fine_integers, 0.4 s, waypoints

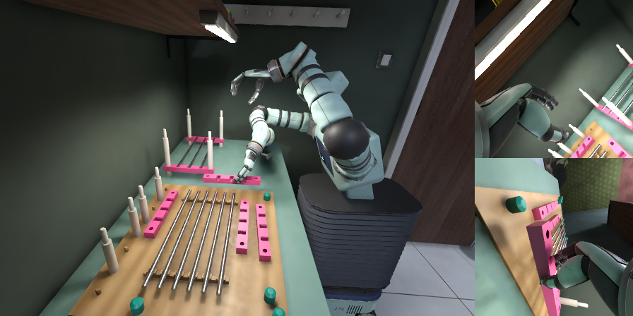R 541 161 72, 57 7 -82, 1 99 10, 25, tips 14 24 106, 19 62 108, 3 62 109. L 537 173 385, 41 -8 -91, -89 16 -42, 43, tips 9 -11 104, 18 -67 106, 4 -67 105. Base. Camera 519 916 512, 3 -90 -42, -100 -6 4
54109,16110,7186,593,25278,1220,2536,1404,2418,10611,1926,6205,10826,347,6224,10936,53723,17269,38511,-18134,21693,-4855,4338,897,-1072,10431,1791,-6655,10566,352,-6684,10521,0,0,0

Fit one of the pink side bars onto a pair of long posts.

47457,7709,10638,474,25156,1317,1058,1462,3917,10234,1871,5421,10740,366,5483,10778,53669,17195,38543,-18138,21698,-4841,4334,890,-1091,10431,1787,-6599,10562,343,-6636,10593,-3,2,-4
